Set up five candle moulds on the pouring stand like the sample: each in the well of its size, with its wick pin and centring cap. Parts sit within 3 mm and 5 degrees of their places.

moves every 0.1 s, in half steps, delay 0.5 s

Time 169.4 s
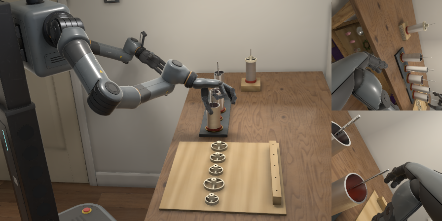C524 R540674631533589469595468508073t517502623i528592625m506592624r487540567e443633574 L481671771526497404428433483096t517513622i529394623m506393625r482393621e376633771

R499522470523514519500
R495530462520512517500
R490538455515510513500
R486540452508506506500
R484538453e471494481
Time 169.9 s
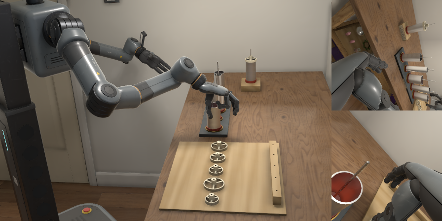C524 R540679625510599489599489488073t517502623i528592625m506592624r487540567e442635575 L481671771526497404428433483096t517513622i529394623m506393625r482393621e376633771

R485532462500500500500
R487524471
R492514485
hold
R500500500
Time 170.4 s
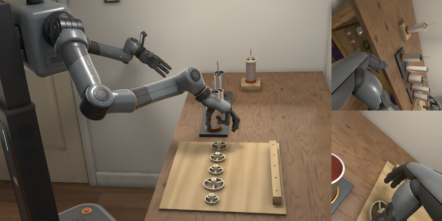C524 R537689614500600500598500480073t517502623i528592625m506592624r487540567e435635571 L481671771526497404428433483096t517513622i529394623m506393625r482393621e376633771

hold
R500502500t500504500i500497500m500497500
R500516500t500506500i500495500m500495500
R499530502m500495500
R499534502t500505500i500495500m500495500
R500532500t500505500i500495500m500495500
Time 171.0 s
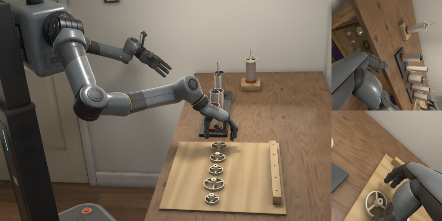C524 R535692610500600500598500480073t517502623i528592625m506592624r487540567e433635570 L481671771526497404428433483096t517513622i529394623m506393625r482393621e376633771

R500524500t500505500i500495500m500495500
R500516500t500504500i500495500m500495500
Rt500499500i500495500m500495500
Rt499500500i500499500m500500501
R500504500t500505500i500499500m500499500r500500499
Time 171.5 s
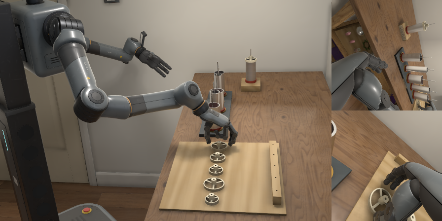C524 R535699610500600500598500480059t517509623i527585625m506585624r487540567e432638572 L481671771526497404428433483096t517513622i529394623m506393625r482393621e376633771

Rt500511500i500498500m500498500r500500497
Rt501513499i500496499m500497499
Rm500496499r500500497
Rt501512499i500495500m500494499r500500497
Rr500500497
